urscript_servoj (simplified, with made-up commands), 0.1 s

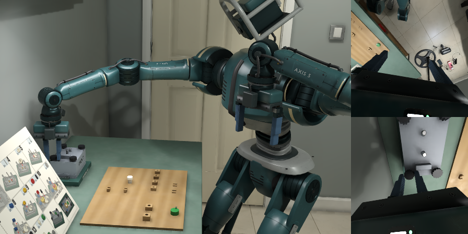R joints 90 32 -110 37 106 -78 -55, 618 -378 99, 0 -1 -100, -86 51 -1, 27. L joints 110 66 -79 129 116 -107 68, 308 249 314, 0 0 -100, 0 100 0, 110. Torso joints 358. Base. Camera 1094 943 671, -58 -76 -30, -80 59 3
right: servoj([1.5685, 0.5533, -1.9280, 0.6513, 1.8461, -1.3560, -0.9660])
right: rq_move(192)
left: servoj([1.9210, 1.1549, -1.3742, 2.2530, 2.0228, -1.8688, 1.1817])
left: rq_move(0)
set_torso([0.358])
set_base([0.000, 0.000, 0.0000])

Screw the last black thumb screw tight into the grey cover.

right: servoj([1.5642, 0.5456, -1.9222, 0.6340, 1.8451, -1.3627, -0.7559])
right: rq_move(213)
set_base([0.000, 0.000, 0.0002])
